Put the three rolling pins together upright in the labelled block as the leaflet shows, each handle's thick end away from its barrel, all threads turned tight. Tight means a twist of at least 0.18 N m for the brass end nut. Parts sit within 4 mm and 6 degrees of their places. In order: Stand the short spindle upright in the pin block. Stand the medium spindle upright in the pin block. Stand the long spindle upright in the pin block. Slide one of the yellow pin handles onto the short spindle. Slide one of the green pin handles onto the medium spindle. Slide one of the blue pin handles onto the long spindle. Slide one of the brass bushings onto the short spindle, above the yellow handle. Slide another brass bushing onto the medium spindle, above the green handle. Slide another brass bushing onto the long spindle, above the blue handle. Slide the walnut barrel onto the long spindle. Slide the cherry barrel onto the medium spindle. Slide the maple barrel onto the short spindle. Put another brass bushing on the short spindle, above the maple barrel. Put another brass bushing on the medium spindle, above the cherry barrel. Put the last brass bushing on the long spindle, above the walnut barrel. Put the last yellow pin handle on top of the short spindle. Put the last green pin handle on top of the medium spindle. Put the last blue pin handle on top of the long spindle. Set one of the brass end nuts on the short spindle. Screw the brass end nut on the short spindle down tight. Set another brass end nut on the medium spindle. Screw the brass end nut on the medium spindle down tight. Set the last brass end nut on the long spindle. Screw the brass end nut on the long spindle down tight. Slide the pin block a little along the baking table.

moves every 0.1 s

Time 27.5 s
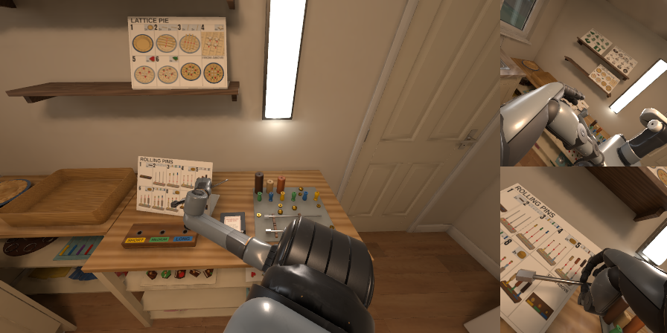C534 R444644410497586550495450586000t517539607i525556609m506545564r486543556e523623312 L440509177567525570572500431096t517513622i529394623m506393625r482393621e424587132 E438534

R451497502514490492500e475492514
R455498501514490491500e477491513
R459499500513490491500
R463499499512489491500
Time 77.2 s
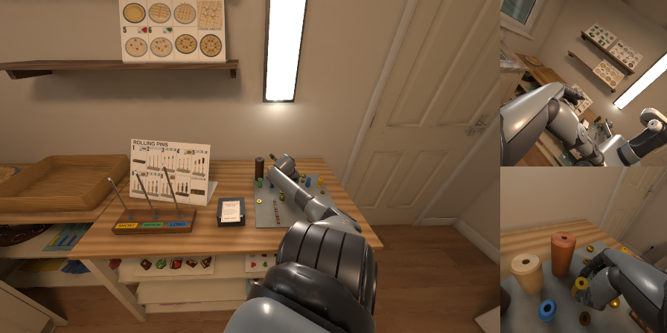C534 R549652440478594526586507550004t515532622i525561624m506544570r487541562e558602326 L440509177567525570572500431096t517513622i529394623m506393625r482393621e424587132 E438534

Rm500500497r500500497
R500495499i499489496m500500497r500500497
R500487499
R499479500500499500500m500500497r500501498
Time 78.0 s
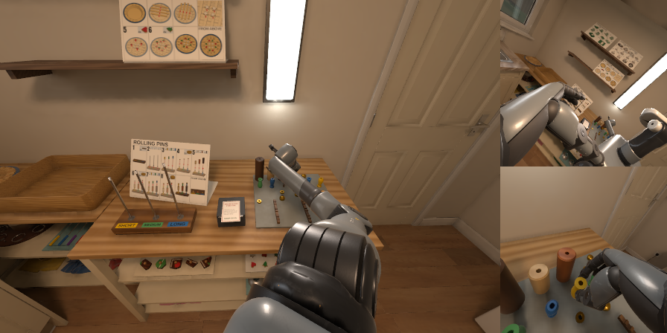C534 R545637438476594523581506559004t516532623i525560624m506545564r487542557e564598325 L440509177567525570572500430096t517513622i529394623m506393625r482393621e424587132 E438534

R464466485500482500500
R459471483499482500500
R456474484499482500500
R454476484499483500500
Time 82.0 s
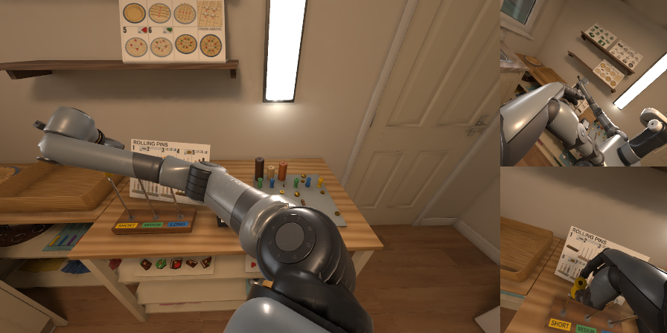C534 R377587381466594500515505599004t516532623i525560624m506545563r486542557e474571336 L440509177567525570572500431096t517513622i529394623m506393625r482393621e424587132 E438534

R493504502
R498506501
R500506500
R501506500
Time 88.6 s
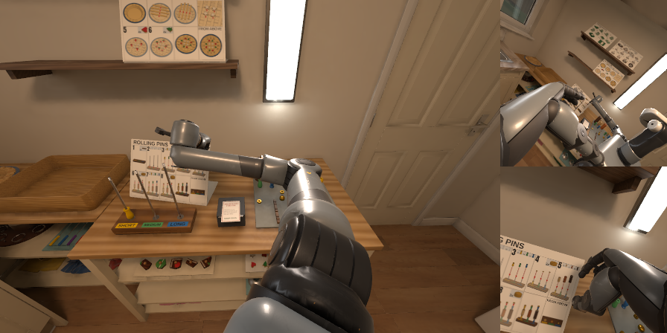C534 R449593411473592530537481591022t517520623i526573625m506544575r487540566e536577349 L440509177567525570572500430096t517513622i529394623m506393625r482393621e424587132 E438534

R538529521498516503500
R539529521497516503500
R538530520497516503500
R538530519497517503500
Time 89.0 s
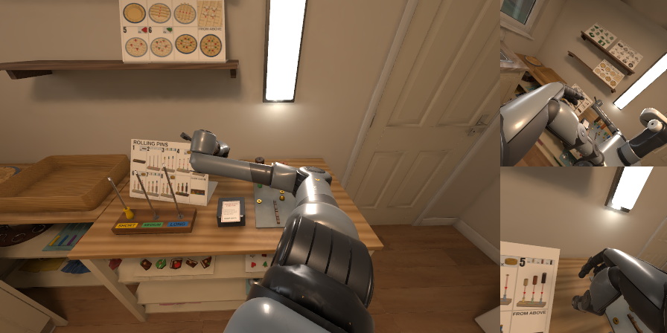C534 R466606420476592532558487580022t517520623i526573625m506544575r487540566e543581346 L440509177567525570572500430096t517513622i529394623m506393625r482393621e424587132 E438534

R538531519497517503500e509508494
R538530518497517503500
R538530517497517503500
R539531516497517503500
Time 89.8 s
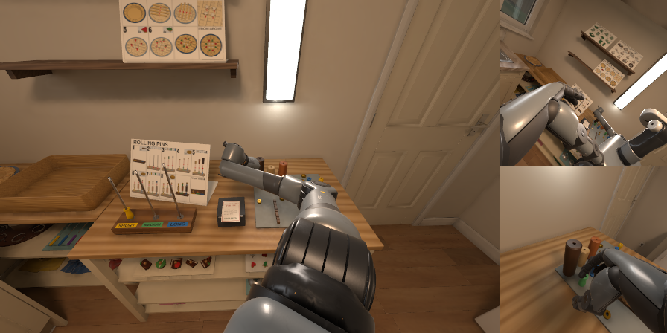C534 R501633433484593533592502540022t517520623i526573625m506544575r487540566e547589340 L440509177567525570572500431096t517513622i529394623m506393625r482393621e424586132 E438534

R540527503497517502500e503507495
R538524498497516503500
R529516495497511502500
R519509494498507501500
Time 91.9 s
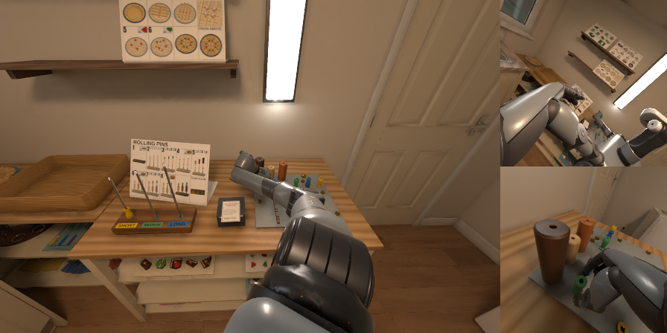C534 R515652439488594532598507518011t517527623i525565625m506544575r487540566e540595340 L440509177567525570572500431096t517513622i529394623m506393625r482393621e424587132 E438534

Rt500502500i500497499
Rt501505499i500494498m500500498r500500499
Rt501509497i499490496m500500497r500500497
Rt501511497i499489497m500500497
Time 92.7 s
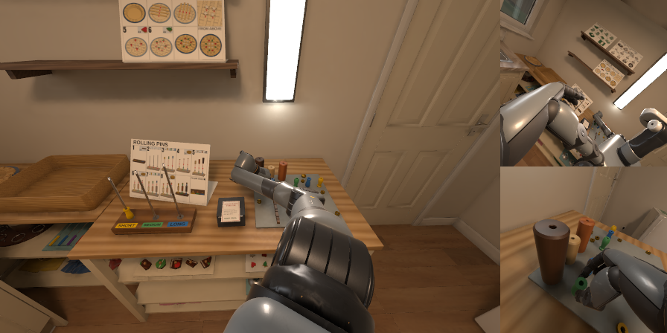C534 R515652439488594532598507518004t517532623i525561624m506544569r487540561e540595340 L440509177567525570572500431096t517513622i529394623m506393625r482393621e424587132 E438534

hold
Rt501507498i499491497m500500497r500501497
R500495500t502508498i499490497m500500497
R499487500m500500497
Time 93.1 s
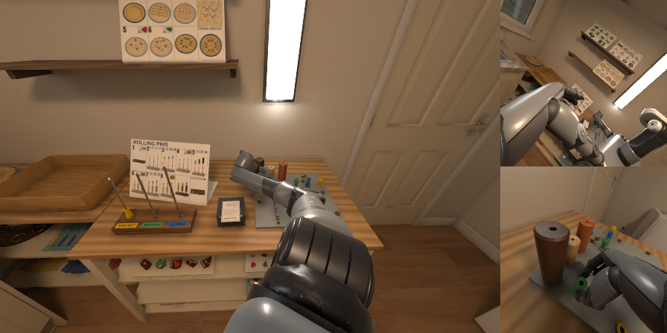C534 R515651439488594532598507518004t516532623i525561624m506544565r487541558e540595340 L440509177567525570572500431096t517513622i529394623m506393625r482393621e424587132 E438534

R499479500500499500500m500501498r500501499
R498476499500498499500e508490503
R491473496499495499500t502509498i499489497r500501499e508489503
R479470491498491499500i499489496e506490503
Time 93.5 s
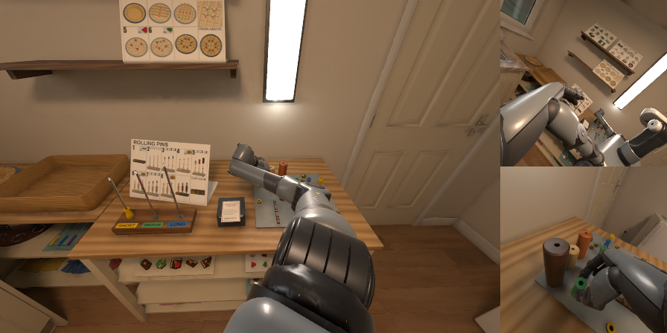C534 R512640438487594530597506524004t516532623i525560625m506545564r486542557e543591341 L440509177567525570572500430096t517513622i529394623m506393625r482393621e424587132 E438534

R468470488498489498500t502510497e502492503
R462472485498489498500t503511497i499489496e496493505
R458472484497488499500t503512497
R458474483497488499500
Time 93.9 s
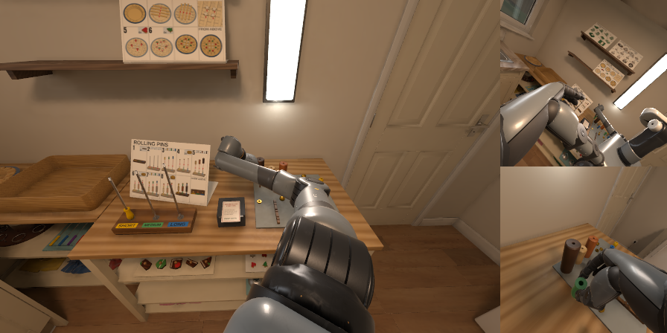C534 R495627431484596524591505541003t516532623i525560624m506545564r486543556e542588343 L440509177567525570572500430096t517513622i529394623m506393625r482393621e424587132 E438534

R458475483498489499500
R458475483498489500500
R458475483498489500500t503510497
R458476483498489500500t503509498i499490497
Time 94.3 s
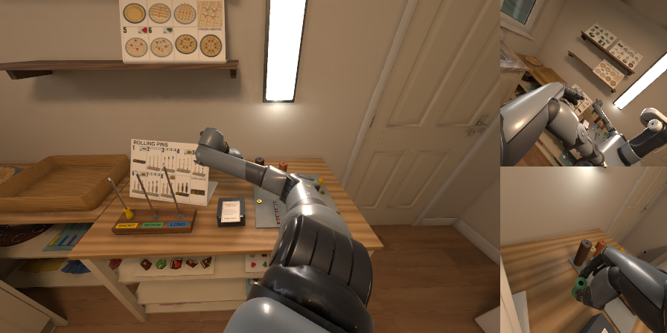C534 R476616423482596519583505555003t516533623i525560624m506545564r486543556e536587345 L440509177567525570572500431096t517513622i529394623m506393625r482393621e424587132 E438534

R458476482499488500500i499491497e483493507
R458475481499488501500t502508498e483493506
R459474482499488501500t502507498i499492497e480493505
R459474481499488501500t502506498i499493497e479493504
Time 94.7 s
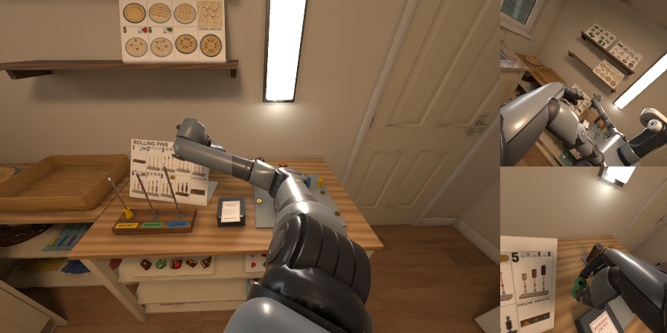C534 R457605415478597514572506569004t516532623i525560624m506545564r486543556e527584348 L440509177567525570572500430096t517513622i529394623m506393625r482393621e424587132 E438534

R459475480500488502500i499494498
R460475480500489502500t502507498
R460475479500489502500t502510497i499490496
R460475477501488502500t502511497i499489496
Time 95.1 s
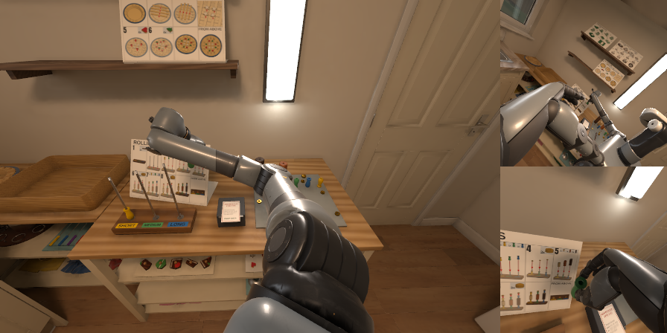C534 R439594405474596510558508581003t517533623i525559624m506545564r486543556e517581349 L440509177567525570572500431096t517513622i529394623m506393625r482393621e424587132 E438534

R461476475501488502500t502511497i499488496
R462477474501489502500i499489496
R463479472501489502500e478493499
R463481470501490502500e478492498
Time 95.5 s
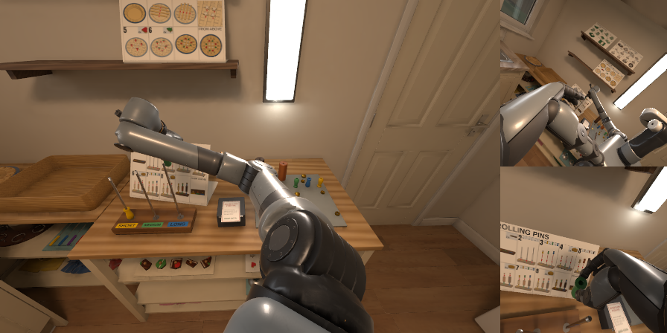C534 R422584394470595507544507590003t516533623i525559624m506545564r486543556e506578349 L440509177567525570572500431096t517513622i529394623m506393625r482393621e424587132 E438534

R465484468501491502500
R468488468501492502500
R473491472501494502500
R481495479500496501500
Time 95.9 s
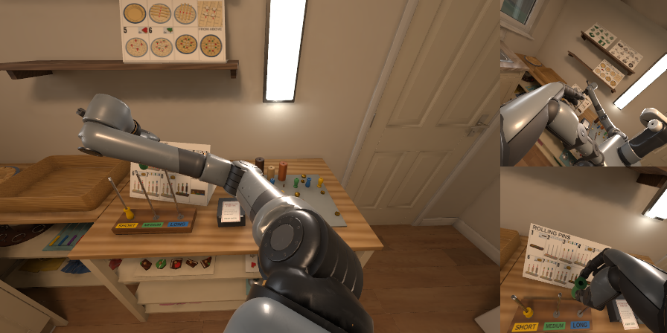C534 R409579381467594506534506594003t516532623i525559624m506545564r486543556e496577347 L440509177567525570572500431096t517513622i529394623m506393625r482393621e424587132 E438534

R490498487t503510498i499490497
R496499495500499500500
R500500500
Rt503508498i499491497
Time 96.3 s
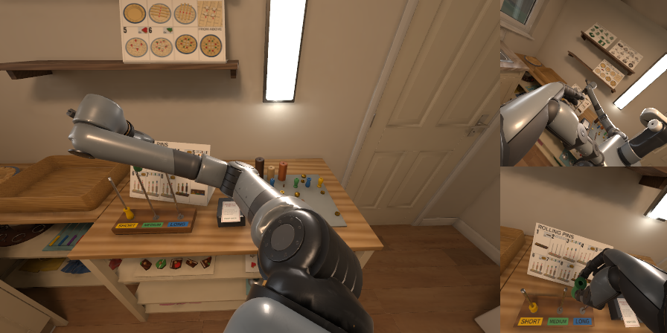C534 R407579378467594505533506594004t516532623i525560625m506545564r486543556e494577346 L440509177567525570572500431096t517513622i529394623m506393625r482393621e424587132 E438534

Rt502506498i499493497
Rt502504499i499495498m500500501r500500501
R499500501t502503499i500497499m500500502r500500502
R493500504501500501500t502505499i500495499m500499503r500499503
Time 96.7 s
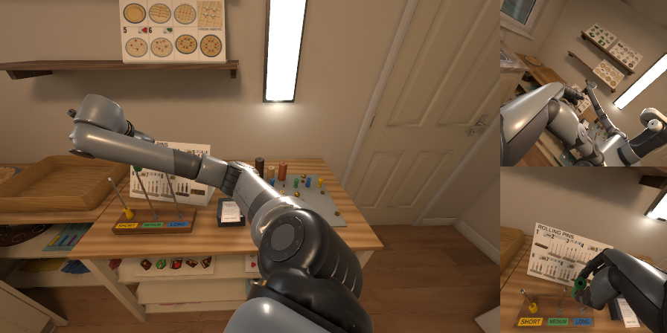C534 R406579379467594505533506594005t517531623i525561625m506545565r487542558e494577346 L440509177567525570572500431096t517513622i529394623m506393625r482393621e424587132 E438534

R488500507502500502500t502509498i499491497m500500501r500500501
R487502507502500503500i499490496m500500499r500500499
R489503505502500502500t501510498i499490497
R494505503t501509498i499491497m500500498
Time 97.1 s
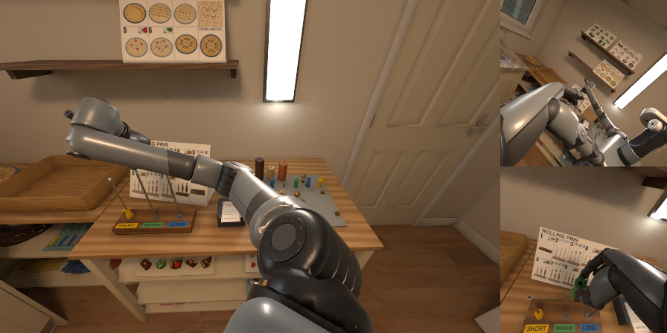C534 R401580381465593508532505594004t517532624i525560625m506545565r487542558e491576345 L440509177567525570572500431096t517513622i529394623m506393625r482393621e424587132 E438534

R499506501r500501499
R501506500t502508498i499492497
R501505500t502506499i499493498
R500505500t502505499i499494498m500500501r500499501e503499502
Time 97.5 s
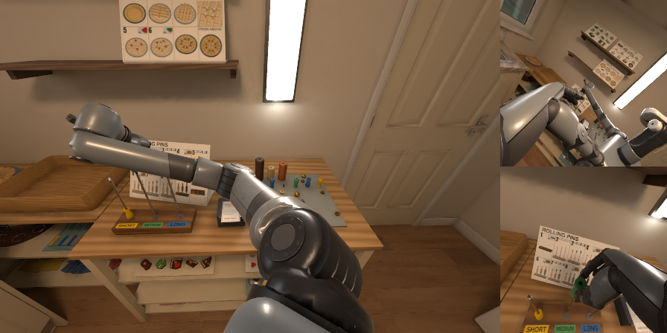C534 R401583382464593508533504594005t517531624i525560625m506545564r486543557e491578345 L440509177567525570572500431096t517513622i529394623m506393625r482393621e424587132 E438534

R500505500m500500502
R500503500t501504499i499495499m500500503r500499502
Ri500496499m500500503r500499502
Rt501503499m500499503r500499503
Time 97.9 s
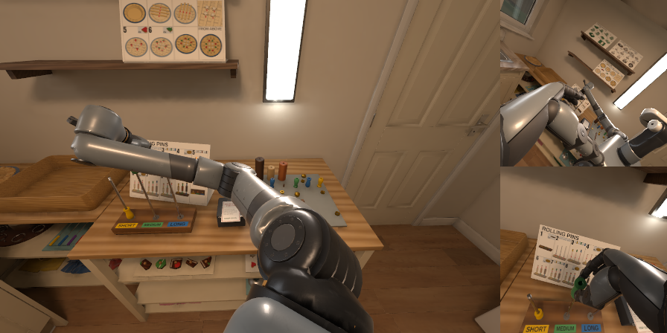C534 R401584382464593508533504594005t517531624i525561625m506544567r487542559e492577345 L440509177567525570572500430096t517513622i529394623m506393625r482393621e424587132 E438534

Ri500497499m500499503
R500501500t501502499i500498499r500500503
R500509500t501503499i500497499m500500502r500500502
R500518500t501506499i500495498
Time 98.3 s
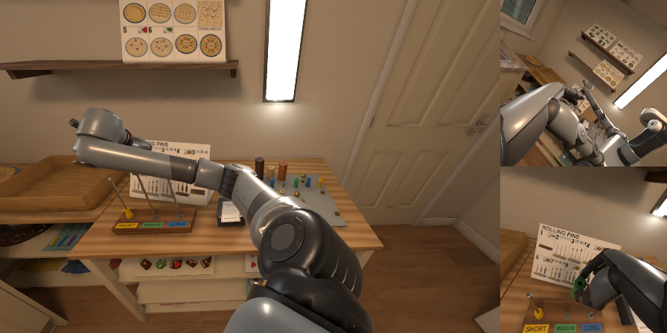C534 R401587382464593508533504594005t517531623i525561625m506544570r487541562e492578345 L440509177567525570572500430096t517513622i529394623m506393625r482393621e424587132 E438534

R500525500t501509498i499491497m500500499r500500499
R501528500t501512497i499488496m500500497r500500497
R501529500
R500529500m500500497r500500497
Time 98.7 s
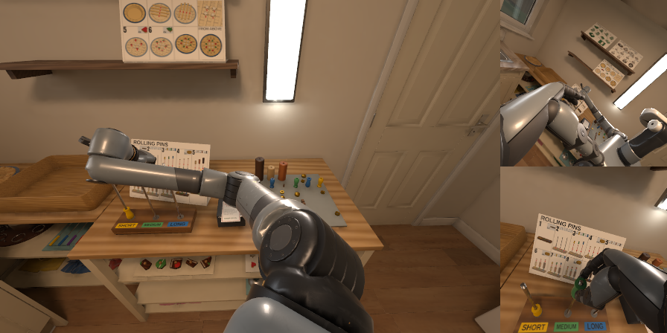C534 R401599382464593508533504594003t516532623i525560625m506544567r487541560e495583344 L440509177567525570572500430096t517513622i529394623m506393625r482393621e424587132 E438534

R500529499t502510498i499490497m500500497r500501497
R500529499t503509498i499491497e507509498
R500529500t503508498i500492497m500501498
R501529500500500501500t503506499i500494498
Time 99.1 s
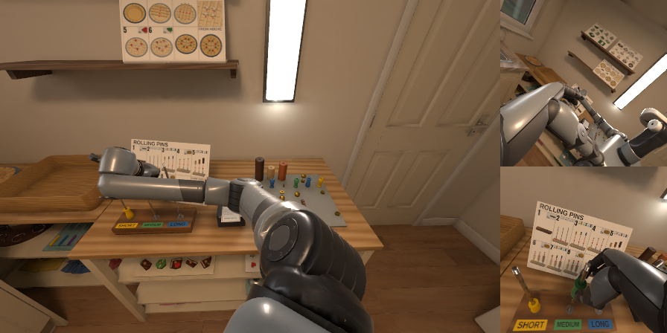C534 R401612382464593508532504595004t516532624i525560625m506544564r487542557e497588343 L440509177567525570572500431096t517513622i529394623m506393625r482393621e424587132 E438534

R500530500t502504499i500495499m500501501r500500501
R500528500i499496499m500500502r500500502
R500529499t501504499m500499503r500499503
R500529500t501503499i500496499m500499503r500499503
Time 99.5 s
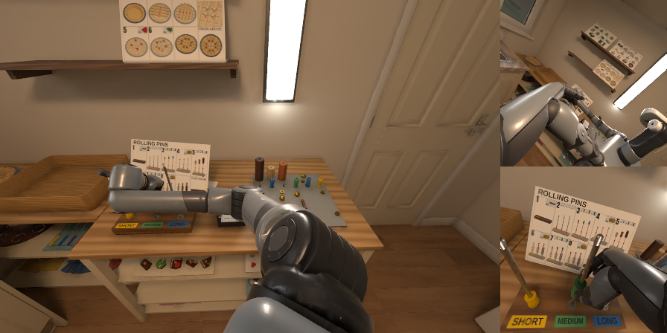C534 R401625381464593508532504595005t517531624i525561625m506544567r487541560e499593341 L440509177567525570572500431096t517513622i529394623m506393625r482393621e424587132 E438534

R501530500t501502499i500497499m500500503r500499503e503507497
R500528500m500500503e502506497
R500528500t501504499r500500502e501507496
R500525499t501507499i500494498r500500501
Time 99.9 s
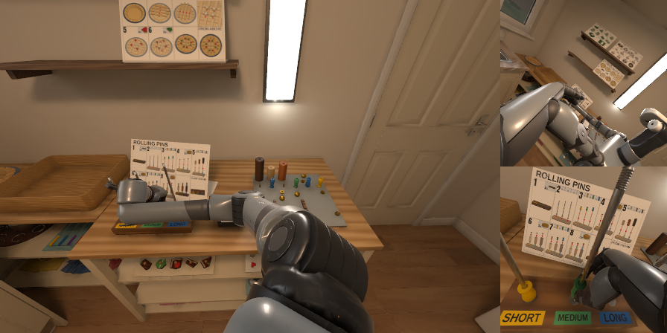C534 R401638382464593508532504595005t517531623i525560625m506544570r487541562e500596339 L440509177567525570572500431096t517513622i529394623m506393625r482393621e424587132 E438534

R500519499t501510498i499491497m500500498r500501498
R501513500t501510498i499490497m500500497
R501510500t501508498i499491497m500500497r500500497
R500509500t502507498i499492497m500500497r500501497
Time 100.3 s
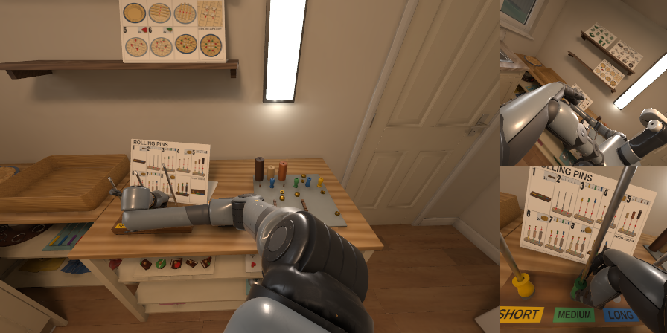C534 R401643382464593508532504595004t516532623i525560625m506544567r487541560e500598338 L440509177567525570572500431096t517513622i529394623m506393625r482393621e424587132 E438534

Rt502505499i499494498
R500501499t502504499i500495498m500501499r500500499
Rt502505499m500500501r500499501
Rm500500501
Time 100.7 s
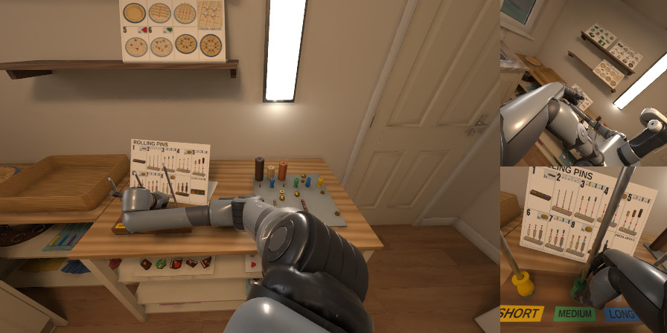C534 R401644381464593508532504595004t517531624i525561625m506544566r487542558e500599337 L440509177567525570572500431096t517513622i529394623m506393625r482393621e424587132 E438534

Rt501505499
Rt500502500i500498500m500500499r500501500
R500499500t500499500i500501500r500501499
Rt500498500i500501500
R500497500t500498500i500502500
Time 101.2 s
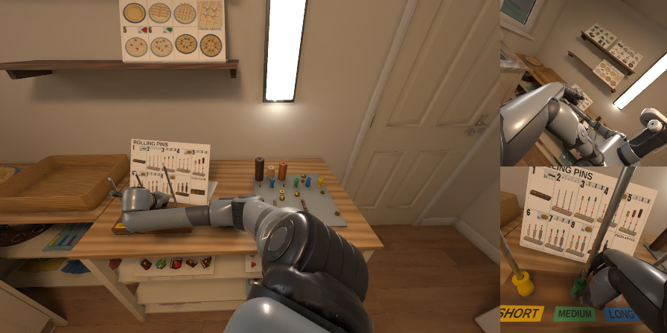C534 R401644381464593508532504595007t516530624i525562625m506544565r487542558e500599337 L440509177567525570572500431096t517513622i529394623m506393625r482393621e424587132 E438534

R500490500t500497500i500502500
R500484500t500495500i500505500m500500502r500499501
R500482500500500499500t500491500i501510500m500500505r500499504
R500484499501501497500i501508500m500500506r500498506
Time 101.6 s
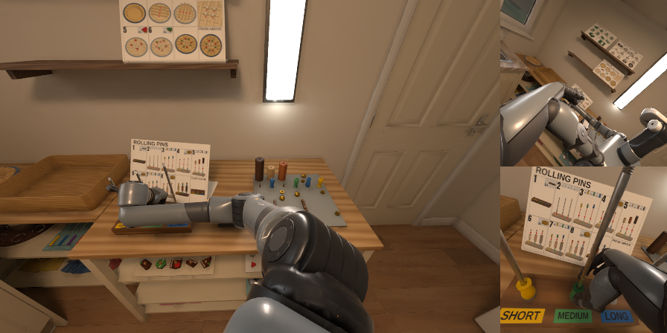C534 R401637381465593508533504594018t516523624i526570625m506544569r487541561e500597338 L440509177567525570572500430096t517513622i529394623m506393625r482393621e424587132 E438534

R502488496502503494500m500500506r500499506
R505493490503504490500m500500504r500499504
R510497483504504488500m500500503r500500503
R515500475504503489500e498501498
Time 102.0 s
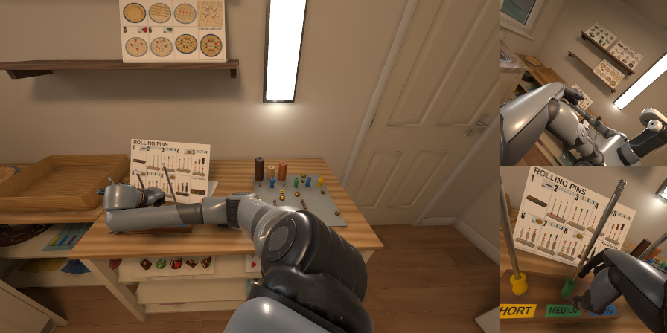C534 R405635376479597515538494592022t516520624i526573625m506544574r487540566e496596337 L440509177567525570572500430096t517513622i529394623m506393625r482393621e424587132 E438534

R522502467e512507500
R527502462500500501500e525513500
R530501460497498507500e537515500
R530500459495496510500e543514499
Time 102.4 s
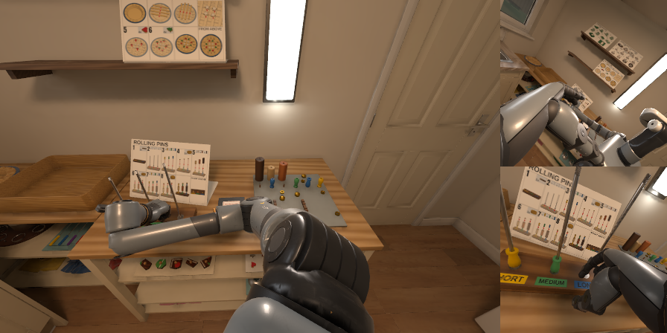C534 R416635359475596513536497593022t516520624i526573625m506544574r487540567e506601337 L440509177567525570572500430096t517513622i529394623m506393625r482393621e424587132 E438534

R529496462496496511500e541511498
R527493465496497509500
R520492474497498505500
R512493484
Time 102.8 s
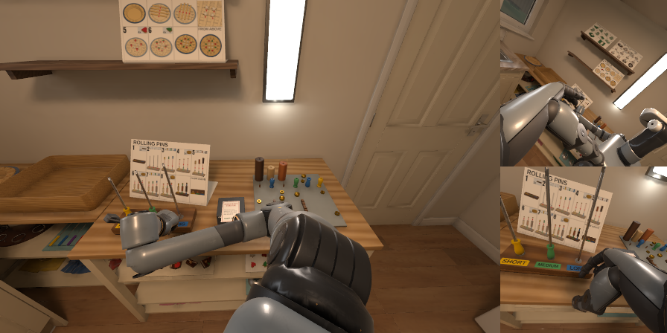C534 R426632346464593508532504595022t516520624i526573625m506544574r487540567e521605336 L440509177567525570572500430096t517513622i529394623m506393625r482393621e424587132 E438534

R505496493
R502499498
hold
hold
R509500507500502500500
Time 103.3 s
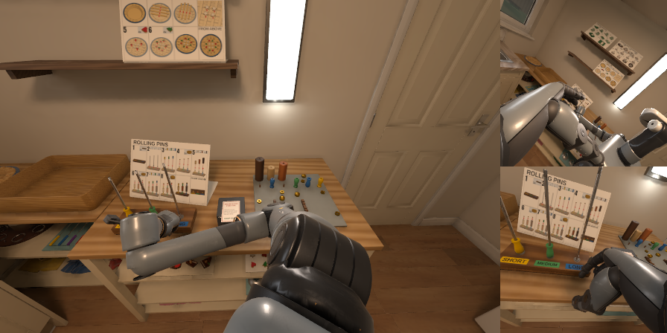C534 R427632344464593508532505595022t516520624i526573625m506544574r487540567e522605336 L440509177567525570572500430096t517513622i529394623m506393625r482393621e424587132 E438534

R519499516500504500500
R529499524500506500500e529491504
R537499529500508500500e535488504
R540498532500509500500e536489501
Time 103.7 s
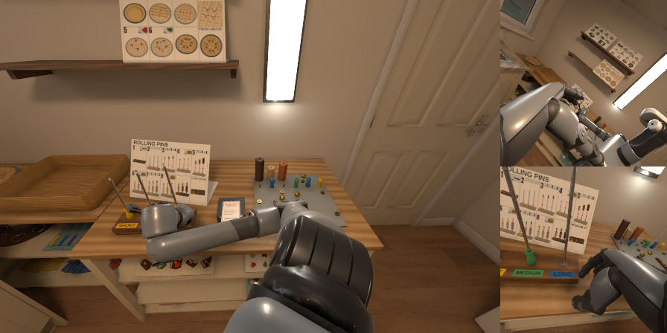C534 R439631354465593511540505591022t516520624i526573625m506544574r487540567e534602337 L440509177567525570572500430096t517513622i529394623m506393625r482393621e424587132 E438534

R540499533500511500500e534490498
R539499532500512500500e530490497
R539499532500512499500e528491495
R540499532500513499500e526492494
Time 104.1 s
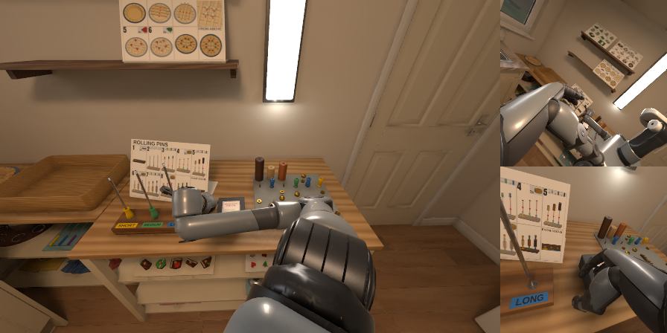C534 R456631369467593516555505583022t516520624i526573625m506544574r487540567e548598336 L440509177567525570572500430096t517513622i529394623m506393625r482393621e424587132 E438534

R541500532499514499500e524493493
R541500532500514500500e522494492
R540500531500513500500e520495492
R541500530500513499500e517496492
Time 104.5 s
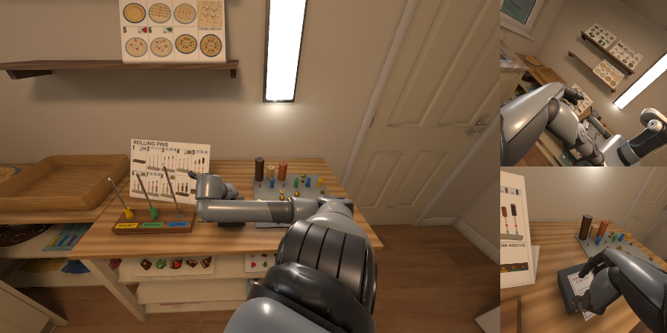C534 R475631383470593521571507570022t516520624i526573625m506544574r487540567e558595332 L440509177567525570572500431096t517513622i529394623m506393625r482393621e424587132 E438534

R542501530500513499500e515497491
R542501530500513499500e513497492
R542501529500513499500e512497493
R543502528500513500500e510498493
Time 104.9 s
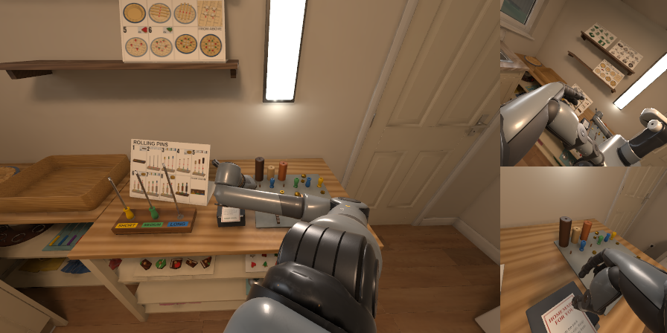C534 R493631396476593526583506555022t516520624i526573625m506544574r487540567e564593328 L440509177567525570572500430096t517513622i529394623m506393625r482393621e424587132 E438534

R543503528500513500500e509498493
R543503527500512499500e508497495
R544503526500512499500e507497496
R544503526500511500500e505498497
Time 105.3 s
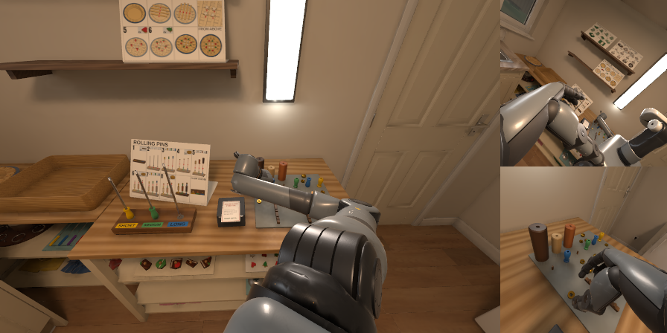C534 R513632408481594529592507538022t516520624i526573625m506544574r487540567e568592326 L440509177567525570572500431096t517513622i529394623m506393625r482393621e424587132 E438534

R545503525500511500500e505497497
R545504524500510499500e504497498
R545505523500510499500e503497499
R547505522500510500500e503497500
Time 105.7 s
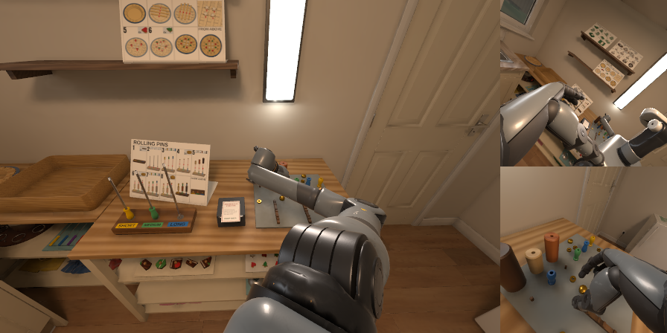C534 R533634419486594531597507523022t516520624i526573625m506544574r487540567e569591325 L440509177567525570572500431096t517513622i529394623m506393625r482393621e424587132 E438534

R547506520500509500500e502497500
R547507519501508499500e501497501
R548507518501508499500e501496502
R548508515500508500500e501496502
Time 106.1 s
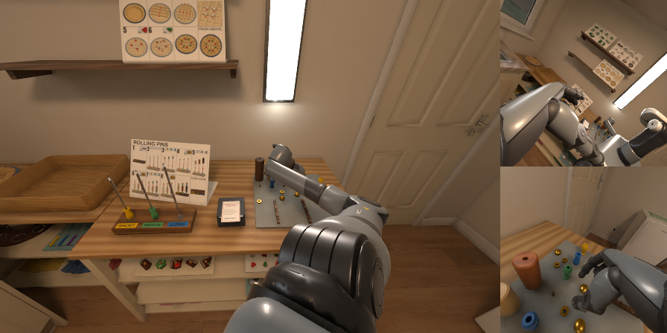C534 R555637427490594533599507510022t516520624i526573625m506544574r487540567e570590325 L440509177567525570572500431096t517513622i529394623m506393625r482393621e424587132 E438534

R548509513500507500500
R546509511500506499500
R542509508501504499500
R533508504501502500500
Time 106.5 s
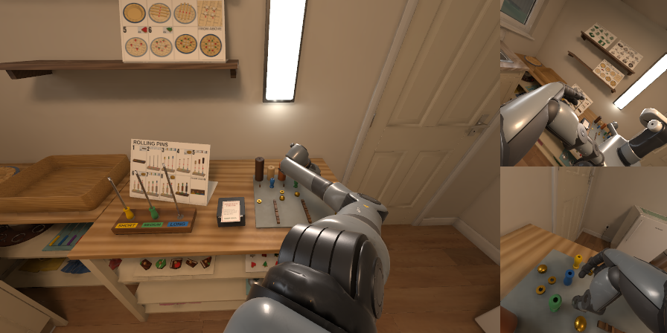C534 R575641432493594533600507501022t516520624i526573625m506544574r487540567e570589326 L440509177567525570572500431096t517513622i529394623m506393625r482393621e424587132 E438534

R521506501
R510502501
hold
hold
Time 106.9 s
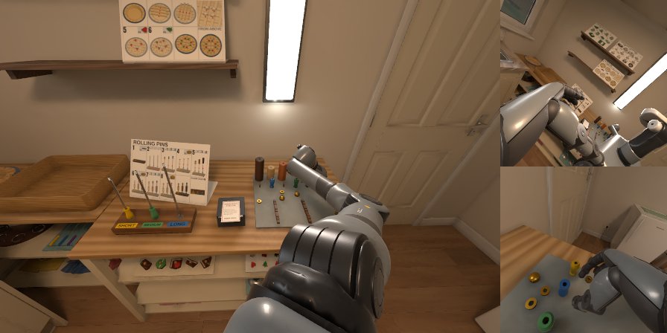C534 R581643433493594533600507501022t516520624i526573625m506544574r487540567e570589326 L440509177567525570572500431096t517513622i529394623m506393625r482393621e424587132 E438534

hold
R499508506
R499515512
R498516513
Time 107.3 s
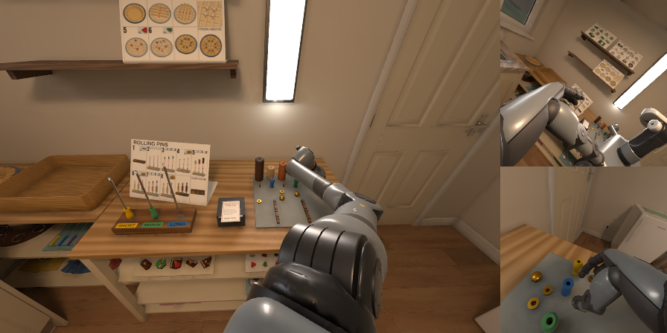C534 R581646435493594533600507501022t516520624i526573625m506544574r487540567e567589329 L440509177567525570572500431096t517513622i529394623m506393625r482393621e424587132 E438534

R498514511
R499512510
R499510508
R499506504
